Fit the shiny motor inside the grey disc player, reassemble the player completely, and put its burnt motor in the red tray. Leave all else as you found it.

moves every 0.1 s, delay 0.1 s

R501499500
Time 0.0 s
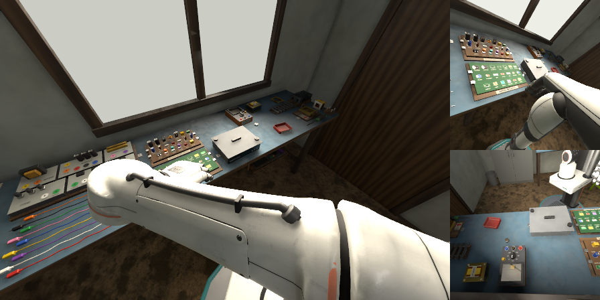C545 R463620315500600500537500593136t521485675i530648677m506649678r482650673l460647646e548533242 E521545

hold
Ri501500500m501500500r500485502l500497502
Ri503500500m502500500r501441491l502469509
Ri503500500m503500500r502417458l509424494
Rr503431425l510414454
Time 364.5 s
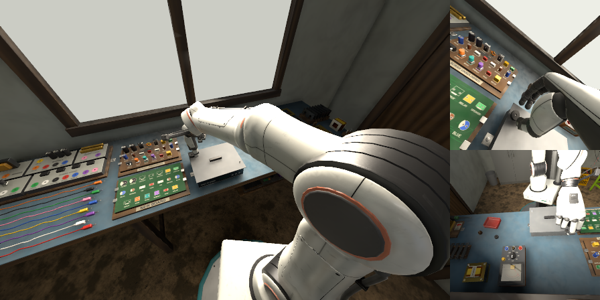C546 R458632377501600500464500593032t514538676i533591678m509592678r486557594l470555585e530533268 E504545

R488500479t515509500
R504500483
R517500488t501501500
R528499499t498499500
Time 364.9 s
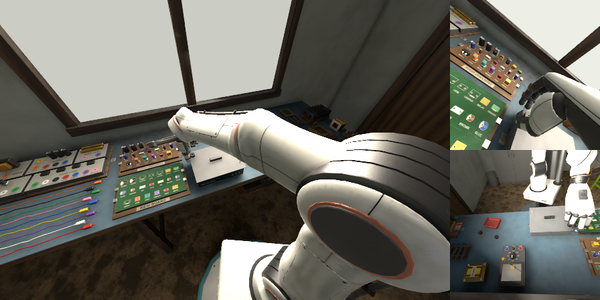C546 R453632370501600501464500593028t523542677i533592678m509592678r486557594l470555585e531533265 E504545

R532500508m500497499
R523501506m499493498
Ri498496500m500498500
Ri499494499
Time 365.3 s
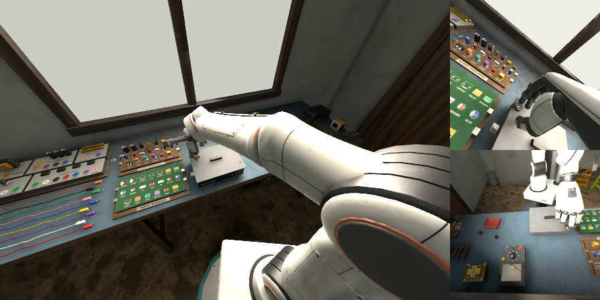C546 R462631371499600501464499593032t522541677i535597679m509592678r486557594l470555585e535532261 E504545

Ri498492499
R503502501i498491499
R505502509i498490498
R505502516
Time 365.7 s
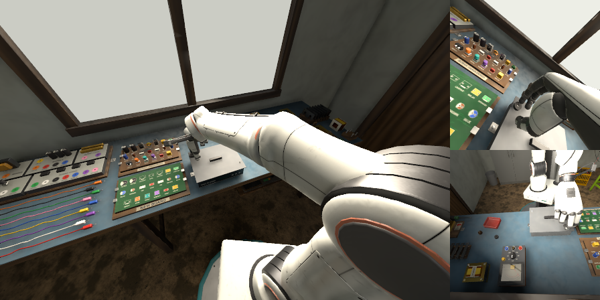C546 R463631371499600501464499593031t522541677i534596679m509591678r486557594l470555585e535532262 E504545

R496501516i499494498
R485499511i501502501
R475499500i501504501
R471499489i501504501
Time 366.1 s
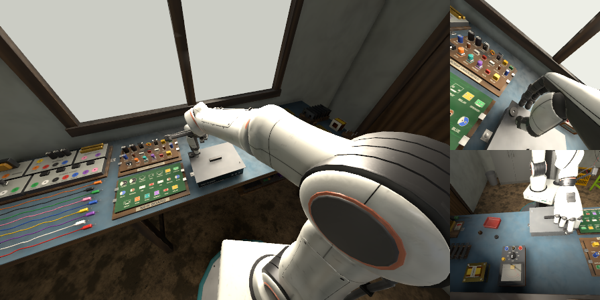C546 R460632378500600500464500593027t521541677i533587677m509591678r486557594l470555585e531533267 E504545

R479499483t508504500
R492501483t516508500i500501500
R505502492t514508500
R515500501t502502500
